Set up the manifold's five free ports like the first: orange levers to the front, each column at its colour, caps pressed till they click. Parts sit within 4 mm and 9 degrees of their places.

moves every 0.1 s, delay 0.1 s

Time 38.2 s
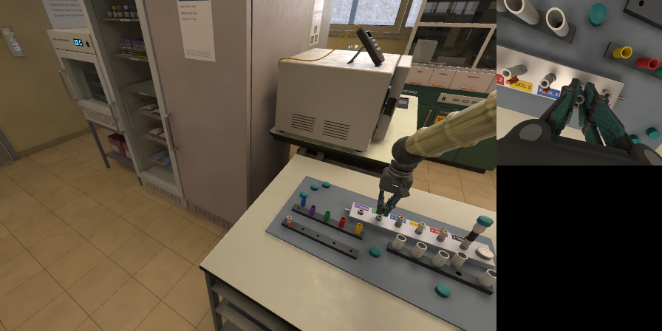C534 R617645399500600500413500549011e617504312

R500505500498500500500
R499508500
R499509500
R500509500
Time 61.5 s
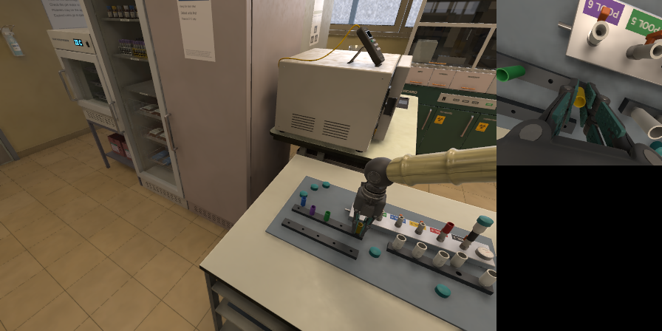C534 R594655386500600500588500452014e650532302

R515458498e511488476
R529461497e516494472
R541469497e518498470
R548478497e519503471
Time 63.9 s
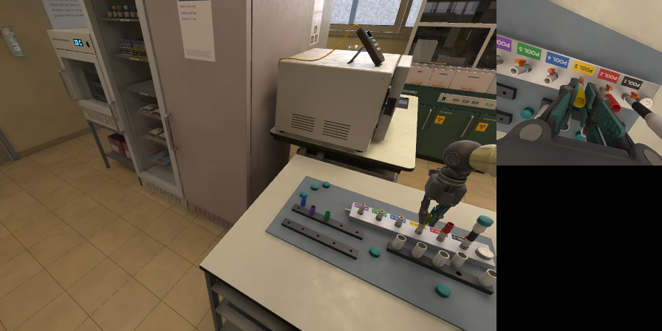C534 R644641384501600500588499452014e668537275

R500508499
R500509499
R500509499
R500508499
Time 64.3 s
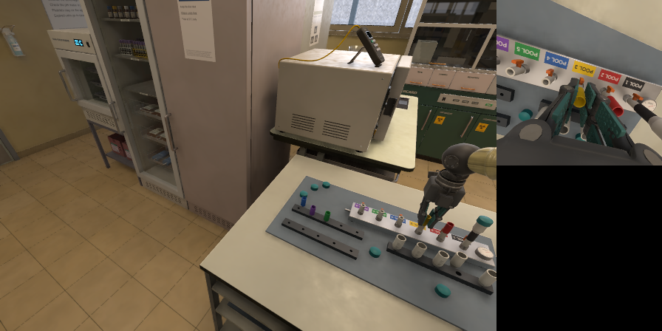C534 R644643384501600501588499452014e668538276

R500508499
R500509499
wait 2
R500508499
R500506499500500500513
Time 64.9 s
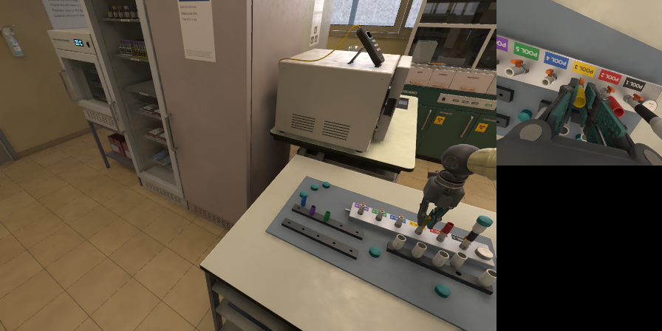C534 R644643384501600501588499452014e668538276

R500505499
R500502500500500500514
hold
R498495500
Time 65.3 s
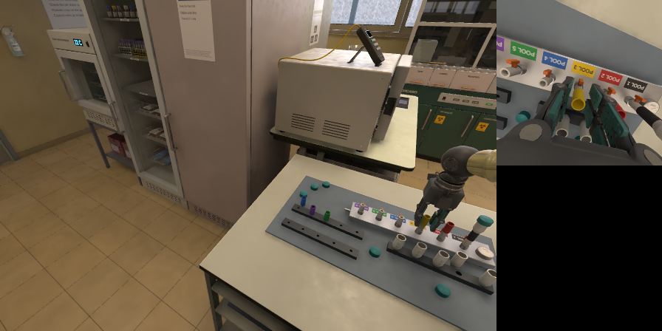C534 R644644384501600501588499452032e668538275

R499484500
R499471500499500501500
R494458501e498488493
R487453504499501501500e495485497
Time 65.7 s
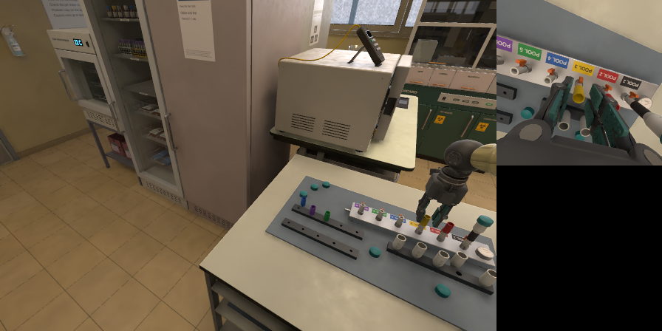C534 R644638384501600500588500452032e668536274

R475458510e489481507
R464469515e484481518
R455481519e480482526
R452491520499500500506e478485530
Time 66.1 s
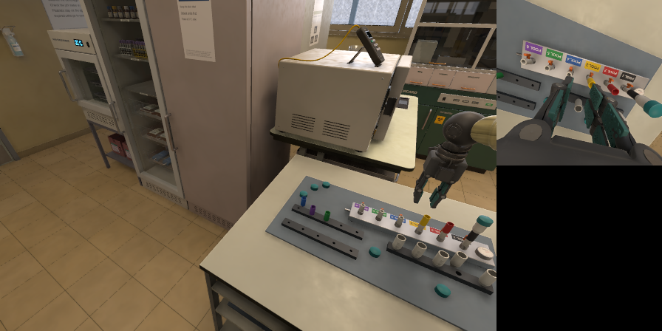C534 R634621388500600500587500451032e664528276

R450498520500500500500e476488532
R450503520e476491532
R451506520e475494533
R451508520e474496533
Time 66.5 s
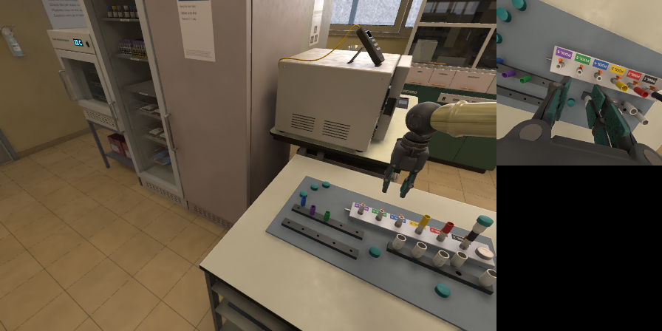C534 R610619398500600499587499451038e650522294

R452511520e474498533
R452512520e473500533
R453514519e472502533
R453516519e470504533
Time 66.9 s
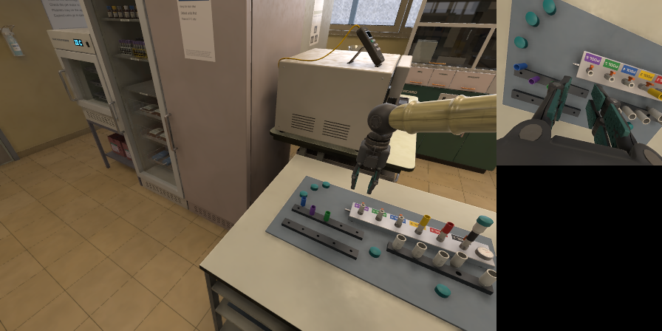C534 R592624405500600499587499451038e641521305

R453518519e470506532
R454519519e469508531
R455521519e468510531
R457523518e469512530
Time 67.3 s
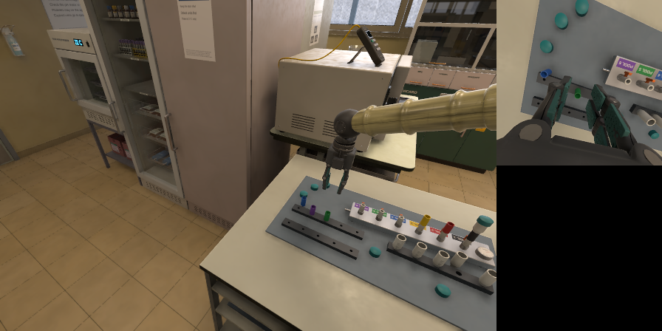C534 R569632415500600499587499451038e623525323

R462525516e472514527
R468525513e476516523
R480523508
R492518504
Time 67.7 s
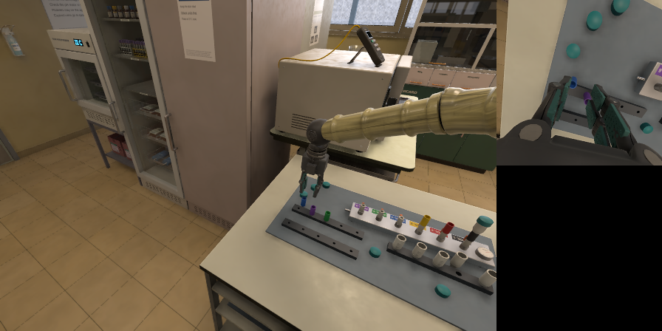C534 R554643421500600499587499451038e613531333

R499511501
R501504500
R500501499
hold
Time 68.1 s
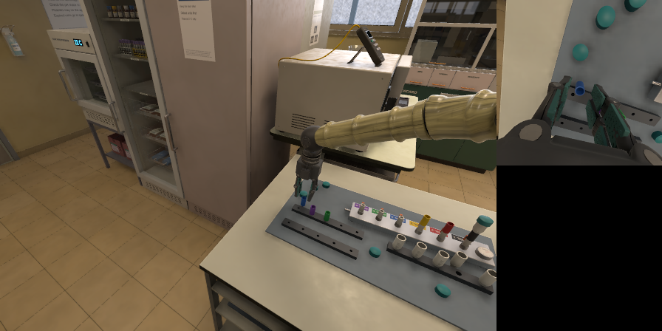C534 R552648421500600499587500451038e612532334

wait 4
R500500500
hold
hold
R500499500
hold
R500501500500500500496
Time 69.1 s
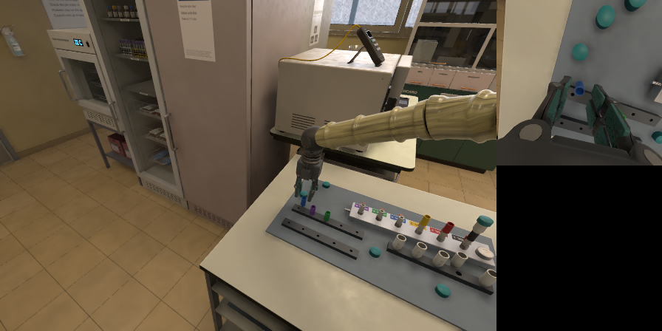C534 R553648421500600499587500451038e612532334

R501507499
R501514499
R500518500
R500518500501500500500
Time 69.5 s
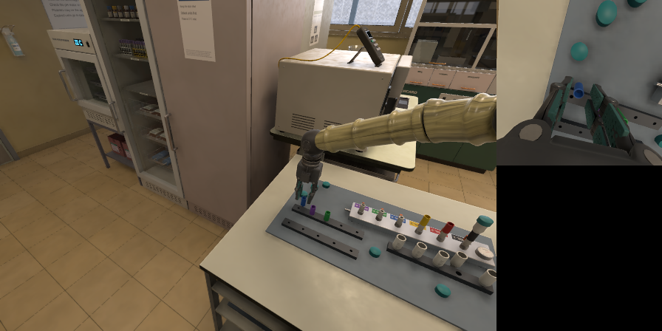C534 R553652421500600499587500451034e612534334

R500513500
R500507500
hold
hold
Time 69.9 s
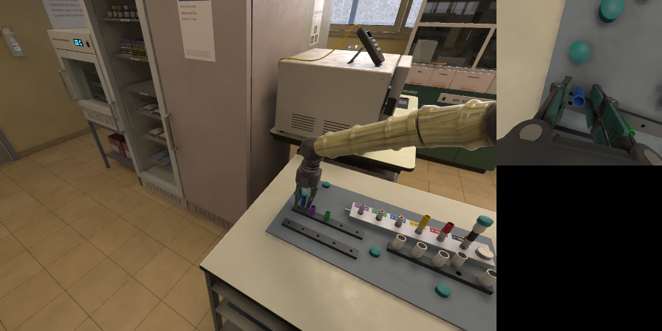C534 R553657421500600500587500451034e611536336

R499500499500500499474
hold
R499500500500500500500
hold
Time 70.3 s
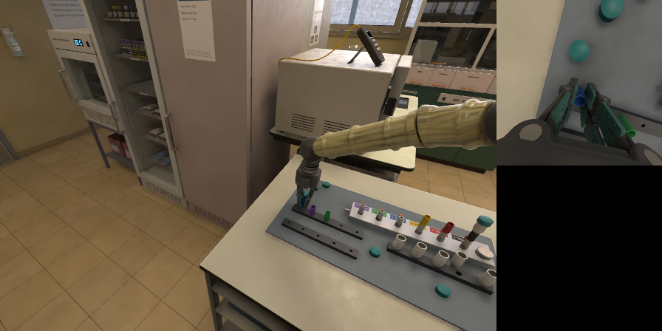C534 R553657421501600500587500451015e611536336

R500498500
R500485500e504495496
R501471499
R508459496
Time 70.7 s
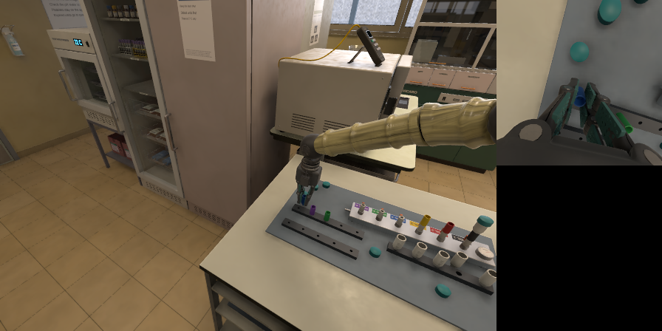C534 R553651421500600500587500451014e612533334

R517455492
R529461488e525481475
R539471484e531488473
R545480482e533491471
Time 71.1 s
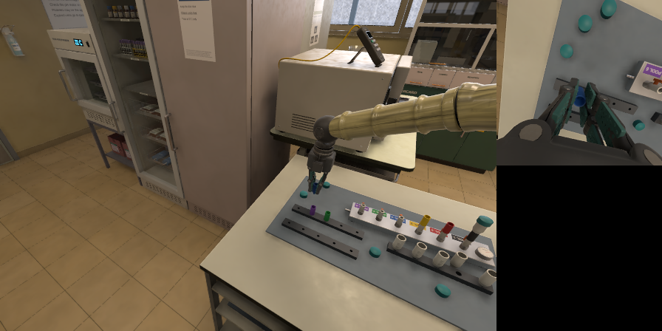C534 R563636417500600501587500451014e619526327

R548484482e533493470
R549488481e533497470
R549491480e532499470
R549495480e530501470
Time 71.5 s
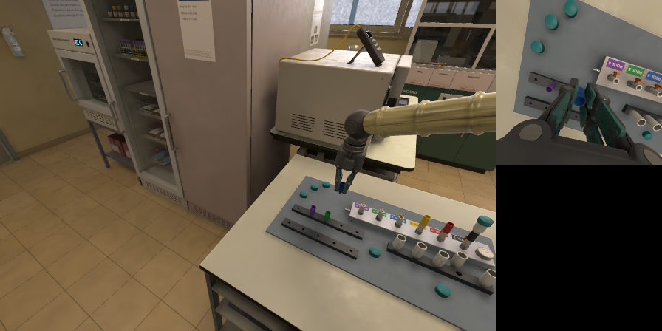C534 R584629409500600501587501451014e634523313

R550497480e529503470
R549499481e528505470
R549500481e527507470
R549504480e526509471
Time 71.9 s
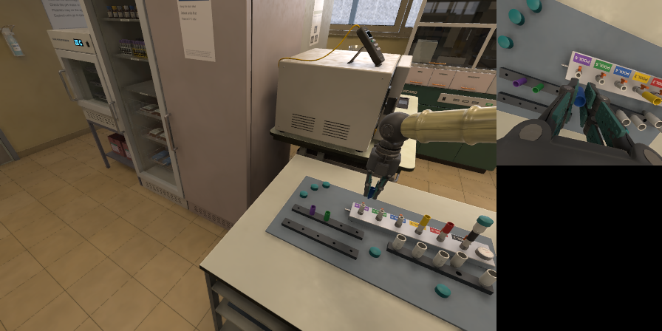C534 R608628400500600501587501451014e651525296

R548507480e524510472
R543510483e521512476
R536514486e517513481
R523517491
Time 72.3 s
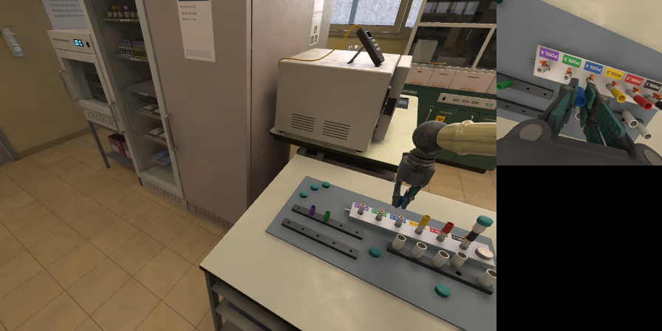C534 R626632393500600500587501451014e658529287

R509516496
R502510499
R499504500
hold
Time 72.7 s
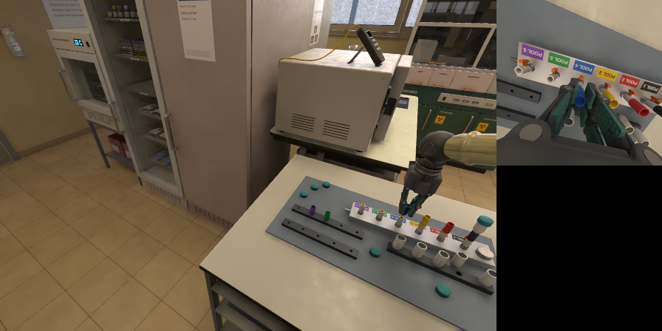C534 R630638391500600500587500451014e661532285

hold
hold
hold
hold
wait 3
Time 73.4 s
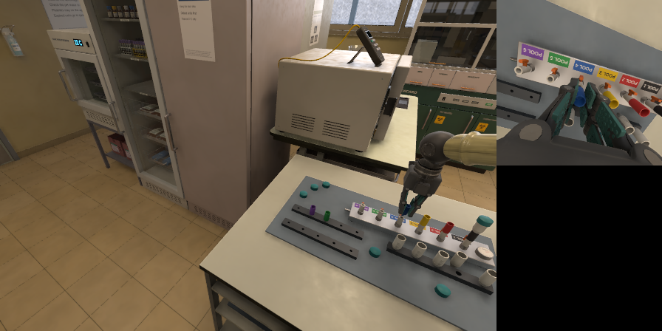C534 R630638391500600500587500451014e661532285

R498501499499500499500
R498504499
R498506499499500499500
R499508500
R500509500
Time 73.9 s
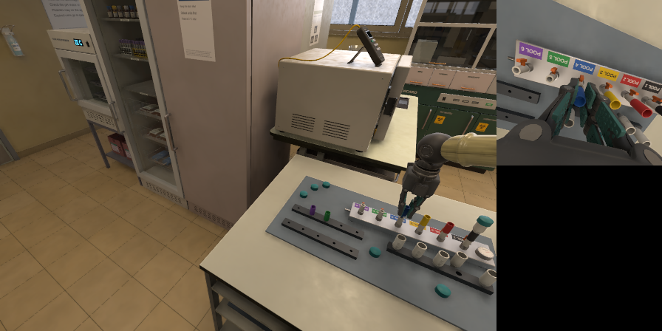C534 R630639391501600499587498451014e660532286

R500509500
R499509499499500500500
R499509499
R499508499
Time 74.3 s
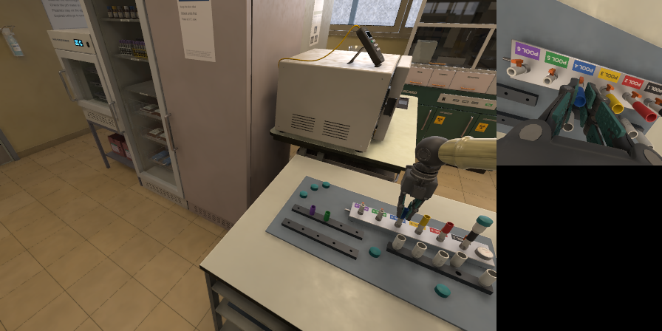C534 R630642392502600499587498451014e660533288

R500508499
R499509499
R499510499
hold
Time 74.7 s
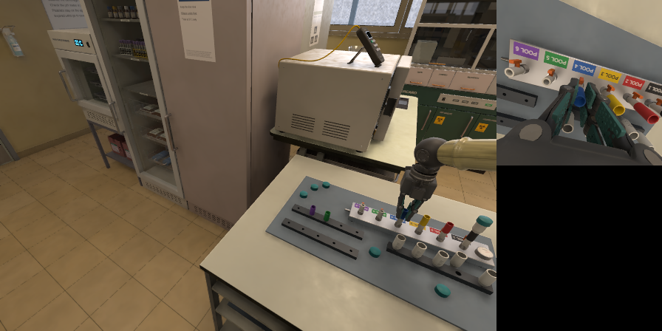C534 R630643392502600499587498451014e660533289

hold
hold
R500508499
R499506499499500501513
R499505499
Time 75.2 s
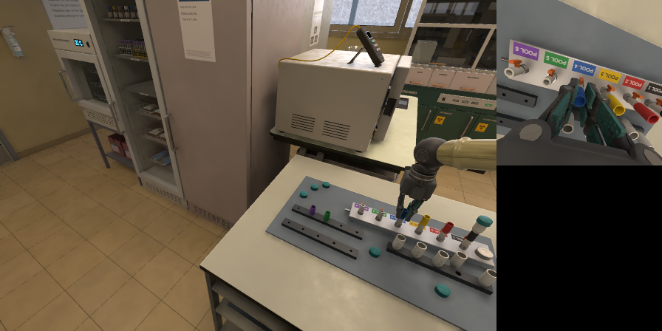C534 R630643392502600499587498451014e660533289

R499503499500500501516
hold
R499494499
R499484499
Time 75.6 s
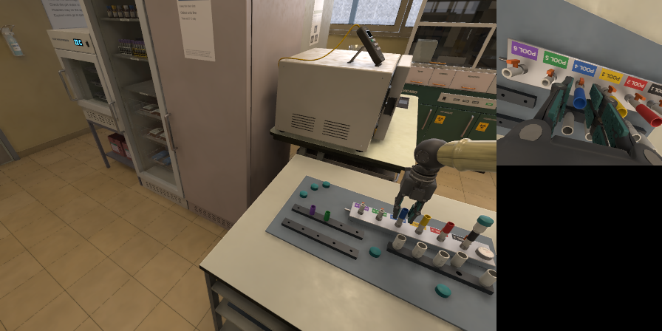C534 R630644391501600499587498451032e660533288

R499471500
R499458500501500501500e502488486
R496452500e501487486
R481461502e494485497
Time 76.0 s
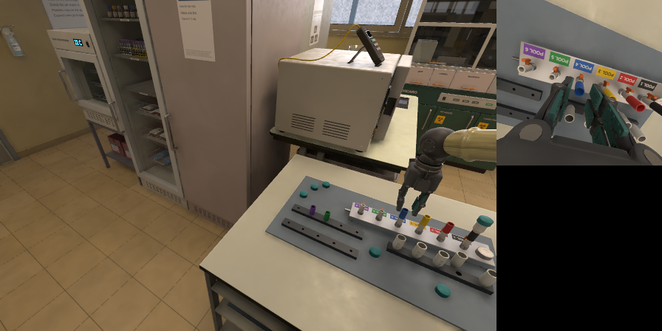C534 R630632391500600499587499451032e660529284

R464476506500500500506e486484511
R452493510e481487521
R448505510e479490527
R449513509e478494529
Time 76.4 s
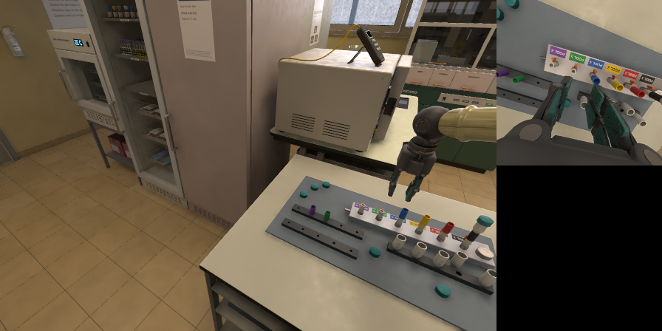C534 R614621394500600500587500451038e653522290

R450515509e478496529
R450518509e477499530
R451520509e476500530
R452523508e475503531
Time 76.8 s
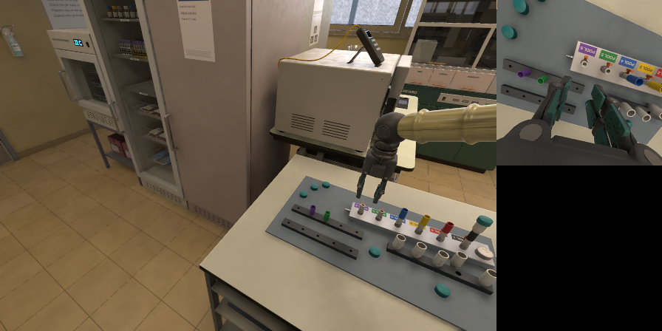C534 R595627397500600500587499451038e645521300

R455524508e475505530
R461527507e477507528
R468528505e480509525
R481524503e488510517
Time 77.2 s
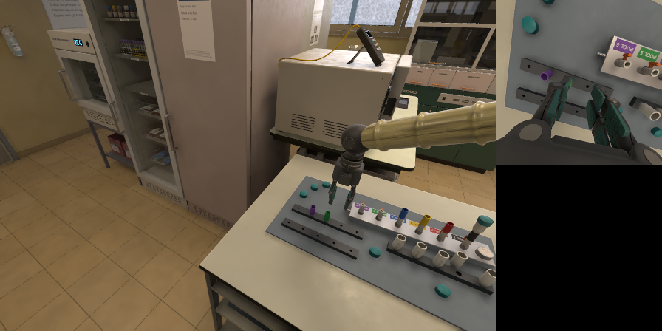C534 R574640401501600499587499451038e632524316

R492519501
R499511500
R500505500
hold
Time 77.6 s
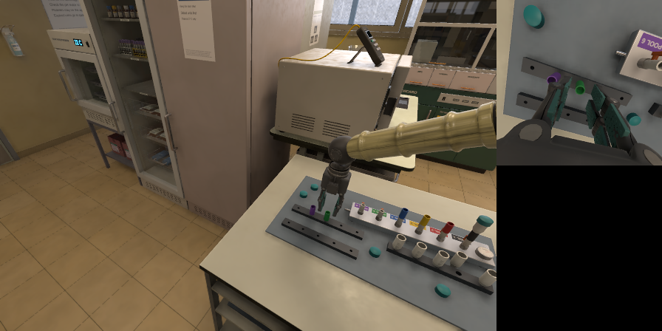C534 R570647401500600500587500451038e630526318

hold
hold
hold
hold
hold
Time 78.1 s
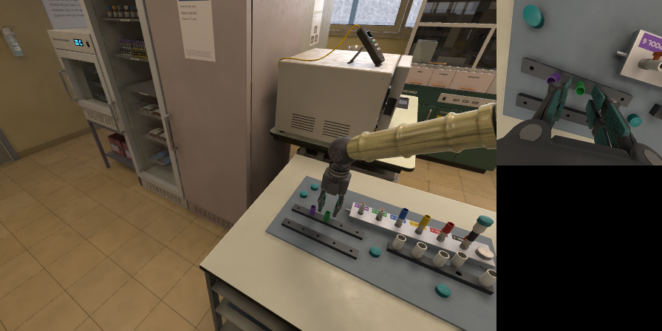C534 R570647401500600500587500451038e630526318

R500500499
hold
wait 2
R500507500
R501515499
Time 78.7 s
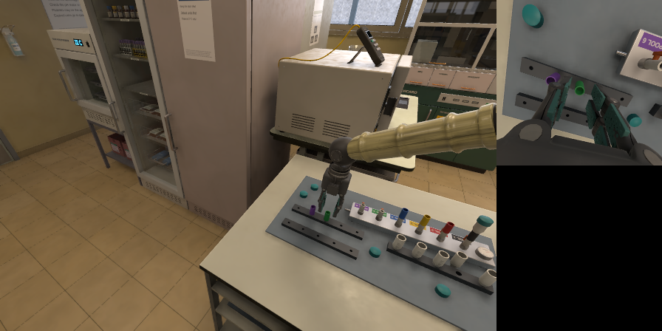C534 R570648401500600500587500451038e630526319

R501519499
R500518500
R500513500
R499508500
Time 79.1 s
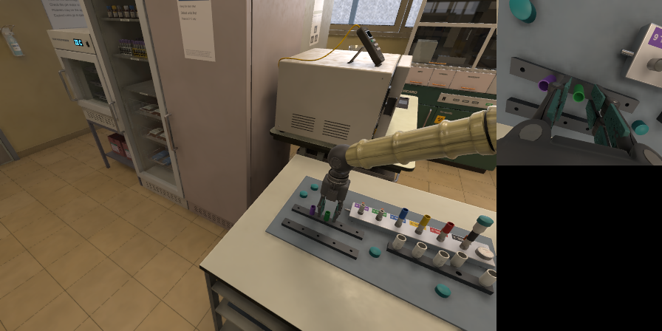C534 R571655401500600500587500451038e629529320

hold
hold
R500500500500499500470
hold
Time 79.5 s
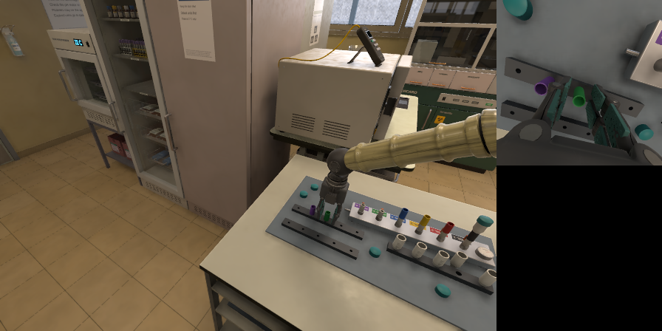C534 R571657401500600500587500451038e629530321

hold
hold
R500497499
R500485499e504495494
